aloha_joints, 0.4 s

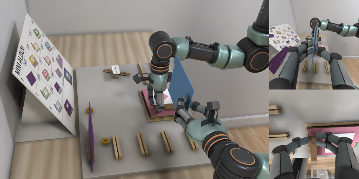R joints 0 -2 105 -2 -104 90, 417 -226 859, 1 1 -100, -1 -100 -1, 15, tips 0 -20 129, 12 12 132, -12 12 132. L joints -4 2 107 85 -87 8, 408 13 1057, 7 -99 -9, -99 -6 -8, 0, tips 0 6 145, 12 -6 147, -12 -7 146. Torso joints 813. Base. Camera 669 601 1554, -17 -79 -59, -98 18 3
[-0.076, 0.029, 1.867, 1.492, -1.516, 0.140, 0.00, 0.000, 0.006, 0.145, 0.012, -0.006, 0.147, -0.012, -0.007, 0.146, -0.001, -0.035, 1.834, -0.028, -1.821, 1.569, 0.12, 0.000, -0.020, 0.129, 0.012, 0.012, 0.132, -0.012, 0.012, 0.132, 0.813, 0.000, 0.000, 0.000]

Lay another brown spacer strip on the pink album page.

[-0.076, 0.029, 1.867, 1.493, -1.516, 0.139, 0.00, 0.000, -0.015, 0.132, 0.012, 0.013, 0.136, -0.012, 0.007, 0.140, 0.007, -0.036, 1.824, -0.028, -1.816, 1.569, 0.01, 0.000, -0.012, 0.125, 0.012, 0.006, 0.129, -0.012, 0.006, 0.129, 0.813, 0.000, 0.000, 0.000]
